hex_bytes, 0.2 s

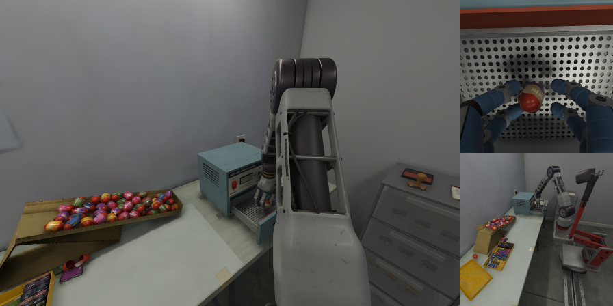R 171 518 628, 0 100 -1, -79 0 -62, 39, tips 19 -28 146, 18 27 146, -18 27 147, -18 -28 147. Base. Camera 591, 0 38 92, 100 0 0

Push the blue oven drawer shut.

80C8006978008008009398007D07FC8008258008008388018007CD801800800800
